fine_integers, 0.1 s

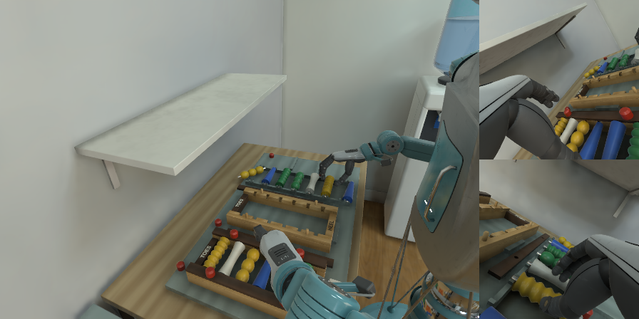R 373 -194 71, 32 29 -90, 94 0 34, 36, tips 15 21 124, 21 72 125, 4 72 125. L 420 283 170, 20 -39 -90, -70 59 -41, 96, tips 15 12 123, 21 -106 124, 4 -106 125. Base. Camera 315 623 618, 39 -77 -50, -91 -42 -6
37342,-19360,7134,20863,21940,6922,3555,1504,2143,12450,2104,7199,12548,419,7197,12495,42011,28271,17012,-12305,27810,-7025,9600,1515,1196,12310,2121,-10564,12425,406,-10617,12530,0,0,0

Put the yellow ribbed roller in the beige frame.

37441,-19350,6334,20864,21943,6921,3529,1517,2118,12453,2102,7119,12567,419,7142,12539,42006,28268,17007,-12306,27812,-7025,9600,1514,1192,12312,2123,-10561,12426,406,-10614,12531,-9,-3,0
